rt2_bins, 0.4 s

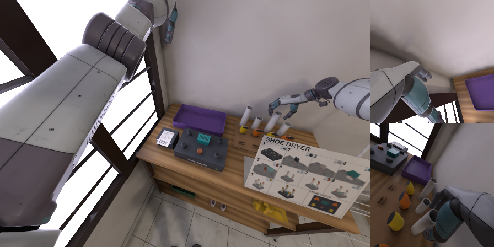R 704 -646 169, 0 0 -100, 63 78 0, 60, tips 21 18 153, 34 98 155, 9 99 154. L 924 47 549, -26 22 -94, -96 -4 26, 119, tips 21 14 152, 30 -130 154, 6 -130 154. Base. Camera 131 -4 713, 69 -3 -72, -5 -100 0

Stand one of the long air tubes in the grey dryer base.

0 128 128 127 128 128 128 157 128 132 128 128 122 128 128 122 128 128 128 128 128 128 128 0 128 128 128 128 128 128 128 128 128 128 128 128
